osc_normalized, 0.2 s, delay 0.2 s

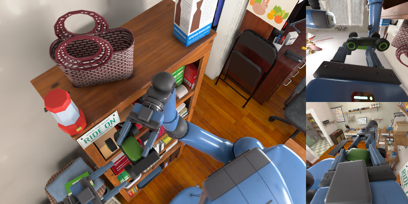R 334 186 1939, -36 92 -14, 93 37 2, 73. L 314 270 1902, -9 -100 -1, 98 -9 18, 57. Camera 115 292 2627, 36 -32 -87, -68 -73 -2

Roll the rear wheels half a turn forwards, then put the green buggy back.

[0.000, 0.000, 0.000, 0.000, 0.000, 0.000, -0.35, -0.028, -0.082, -0.003, -0.011, -0.079, 0.002, -0.21]
